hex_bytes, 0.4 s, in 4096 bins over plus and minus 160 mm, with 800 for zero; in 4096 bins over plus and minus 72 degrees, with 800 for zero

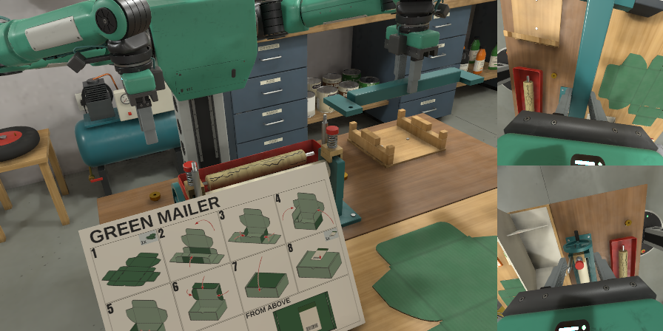R -214 323 698, 0 100 0, -37 0 93, 54. L 326 337 878, 1 100 0, 37 0 -93, 32. Base. Camera 1420, -4 51 86, 100 8 0

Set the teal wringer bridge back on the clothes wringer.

8047FD80380080080082C3597C77FD800800800FFF800800800
